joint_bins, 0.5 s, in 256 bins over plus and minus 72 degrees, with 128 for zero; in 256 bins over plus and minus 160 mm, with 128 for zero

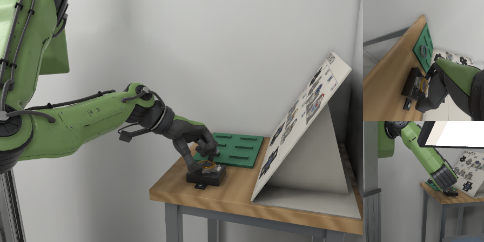R joints -31 50 137 -57 -1, 381 -332 30, 35 -56 -75, 85 53 0, 24, tips 16 20 106, 17 73 108, 6 44 74, -10 40 65. Torso joints 715. Base. Camera 58 -939 331, 38 89 -27, 92 -40 -3

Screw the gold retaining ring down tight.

138 115 129 108 129 19 128 132 127 129 124 126 128 128 124 128 128 124 128 128 128 128
